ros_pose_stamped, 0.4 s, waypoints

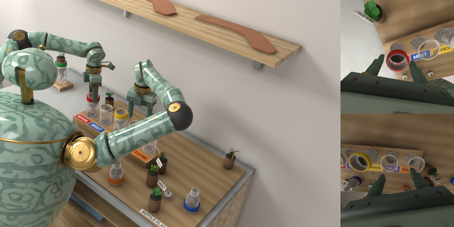R 463 -249 182, 0 0 -100, 6 -100 0, 68. L 547 28 147, 0 0 -100, -71 -71 0, 69. Base. Camera -591 -710 929, 81 26 -52, 38 -91 15
right_pose: {position: {x: 0.4626, y: -0.2494, z: 0.1816}, orientation: {x: 1.000, y: 0.031, z: -0.002, w: 0.001}}
right_gripper: {position: 0.0675}
left_pose: {position: {x: 0.5467, y: 0.0275, z: 0.1475}, orientation: {x: 0.924, y: -0.382, z: -0.001, w: 0.001}}
left_gripper: {position: 0.0692}
base: {forward: 0.0000, left: 0.0000, turn_left: 0.000}

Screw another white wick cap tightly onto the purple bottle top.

right_pose: {position: {x: 0.4623, y: -0.2495, z: 0.1818}, orientation: {x: 1.000, y: 0.031, z: -0.002, w: 0.001}}
left_pose: {position: {x: 0.4966, y: 0.0433, z: 0.1715}, orientation: {x: 0.903, y: -0.430, z: -0.001, w: 0.001}}
left_gripper: {position: 0.0632}
base: {forward: 0.0000, left: -0.0001, turn_left: 0.000}
